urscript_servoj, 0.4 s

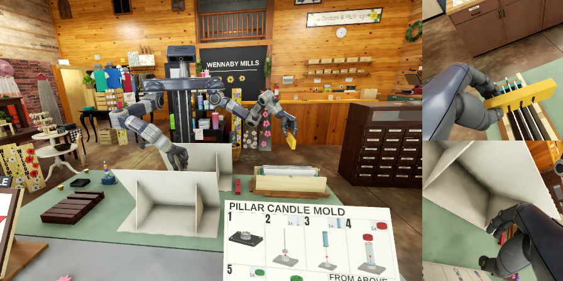R joints 34 79 -90 58 122 -86 -125, 533 -127 1034, 23 26 -94, -76 65 -1, 38, tips 15 20 125, 24 73 126, 6 73 125, -10 40 66, -21 39 59. L joints 58 63 -52 88 24 -93 74, 576 456 1146, 32 -14 -94, -39 -92 0, 12, tips 15 -33 125, 25 -59 126, 6 -60 125, -10 -43 56, -22 -42 51. Torso joints 698. Base. Camera 1409 -238 1446, -91 28 -30, 30 95 -3
servoj([0.5948, 1.3826, -1.5680, 1.0195, 2.1292, -1.4983, -2.1901]) # right
rq_move(153) # right
set_thumb([0.015, 0.020, 0.125]) # right
set_index([0.024, 0.073, 0.126]) # right
set_middle([0.006, 0.073, 0.125]) # right
set_ring([-0.010, 0.040, 0.066]) # right
set_little([-0.021, 0.039, 0.059]) # right
servoj([1.0162, 1.0969, -0.9114, 1.5413, 0.4189, -1.6198, 1.2970]) # left
rq_move(224) # left
set_thumb([0.015, -0.033, 0.125]) # left
set_index([0.025, -0.059, 0.126]) # left
set_middle([0.006, -0.060, 0.125]) # left
set_ring([-0.010, -0.043, 0.056]) # left
set_little([-0.022, -0.042, 0.051]) # left
set_torso([0.698])
set_base([0.000, 0.000, 0.0000])

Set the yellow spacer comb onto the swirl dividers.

servoj([0.5844, 1.3828, -1.5678, 1.0131, 2.1290, -1.4958, -2.1865]) # right
rq_move(154) # right
set_little([-0.021, 0.040, 0.059]) # right
servoj([1.0175, 1.0965, -0.9108, 1.5278, 0.4204, -1.6083, 1.2905]) # left
rq_move(255) # left
set_thumb([0.017, -0.045, 0.121]) # left
set_index([0.023, -0.051, 0.123]) # left
set_middle([0.006, -0.056, 0.124]) # left
set_little([-0.021, -0.041, 0.052]) # left
set_base([0.000, -0.001, -0.0012])
